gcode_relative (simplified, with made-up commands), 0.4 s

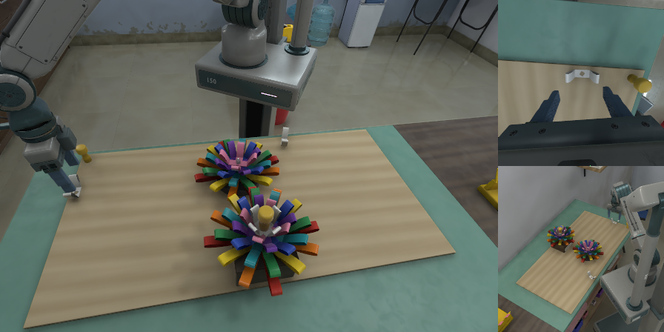R 646 -184 81, -1 0 -100, -76 -65 0, 72. Base. Camera 866 318 545, -64 -22 -74, -36 93 4

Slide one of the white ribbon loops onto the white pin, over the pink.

G91 G1 X7.5 Y-13.3 Z-6.3 A0.1 B0.3 C-5.6 S72.1
